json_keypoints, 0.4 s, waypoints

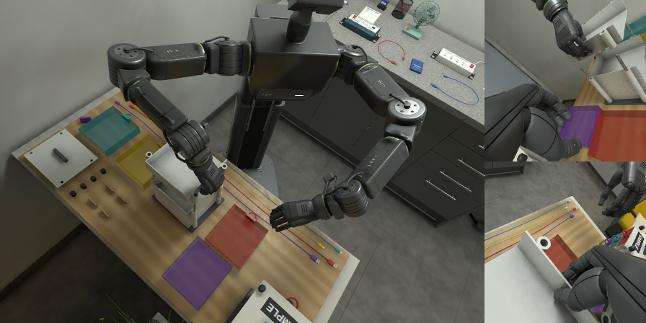R 452 -285 257, -16 -23 -96, 53 80 -28, 0, tips 13 35 104, 18 46 105, 3 43 104, -10 41 102, -23 41 92. L 571 -89 261, 0 -23 -97, -3 97 -23, 26, tips 13 -20 104, 17 -59 105, 3 -58 105, -10 -59 102, -23 -60 92. Base. Camera 821 -325 1010, -49 17 -85, 10 99 14
{"right": {"points": [471.0, -258.0, 372.2, 446.9, -293.4, 259.7, 457.5, -277.4, 254.1], "thumb": [13.5, 35.0, 103.7], "index": [18.2, 45.6, 105.0], "middle": [2.7, 43.4, 104.3], "ring": [-10.2, 40.8, 101.9], "little": [-23.0, 41.5, 92.0]}, "left": {"points": [571.5, -61.0, 377.6, 570.4, -66.7, 255.5, 571.9, -111.2, 266.2], "thumb": [12.6, -20.2, 104.1], "index": [17.4, -58.8, 105.3], "middle": [3.1, -58.2, 105.2], "ring": [-10.2, -59.3, 102.2], "little": [-23.0, -60.5, 91.8]}, "base": [0.0, 0.0, 0.000]}

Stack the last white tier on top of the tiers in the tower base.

{"right": {"points": [468.2, -259.6, 349.0, 446.8, -294.4, 235.7, 458.2, -278.8, 230.5], "thumb": [14.7, 67.4, 83.6], "index": [16.2, 25.8, 94.8], "middle": [4.0, 34.6, 99.4], "ring": [-9.6, 38.0, 101.1], "little": [-22.7, 42.2, 91.9]}, "left": {"points": [571.4, -61.1, 377.7, 570.3, -66.7, 255.6, 571.8, -111.4, 266.3], "thumb": [12.7, -19.9, 104.1], "index": [17.4, -58.9, 105.3], "middle": [3.1, -58.3, 105.2], "ring": [-10.2, -59.3, 102.1], "little": [-23.0, -60.6, 91.8]}, "base": [0.1, -0.1, 0.000]}
